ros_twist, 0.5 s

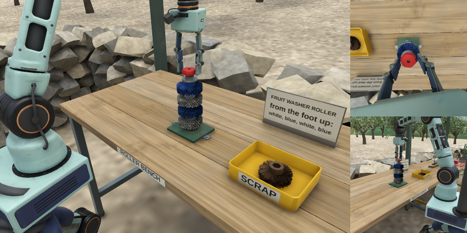R 493 -194 251, 0 1 -100, -3 100 1, 57. Base. Camera -227 -634 523, 72 51 -48, 55 -83 -5

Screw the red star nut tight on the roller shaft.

twist: {linear: {x: -0.001, y: 0.000, z: 0.001}, angular: {x: -0.01, y: -0.02, z: 1.99}}
gripper: {position: 0.057}
cmd_vel: {linear: {x: 0.000, y: 0.000}, angular: {z: 0.000}}
